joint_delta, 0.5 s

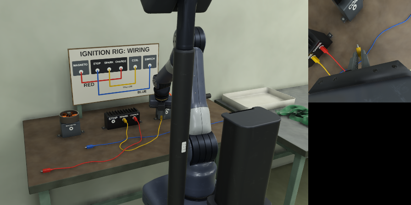R joints 7 25 100 -13 36 32, 508 -85 92, 30 -17 -94, -50 -87 0, 12. Torso joints 483. Base. Camera -664 527 688, 84 -41 -37, -43 -90 2

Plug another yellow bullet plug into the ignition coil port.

R546551429640497158488 B500500500
